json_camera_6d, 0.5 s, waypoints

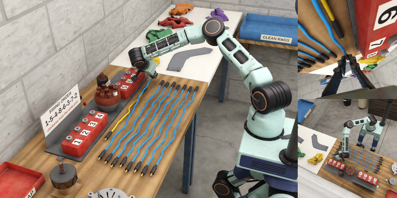R 22 -127 1738, 27 21 94, -90 -30 32, 13. Base. Camera 924, -2 -83 -56
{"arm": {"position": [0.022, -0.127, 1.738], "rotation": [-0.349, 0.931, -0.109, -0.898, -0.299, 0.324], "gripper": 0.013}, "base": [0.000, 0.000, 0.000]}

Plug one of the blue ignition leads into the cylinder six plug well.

{"arm": {"position": [0.009, -0.146, 1.709], "rotation": [-0.648, 0.737, -0.194, -0.739, -0.545, 0.397], "gripper": 0.000}, "base": [0.000, 0.000, 0.000]}
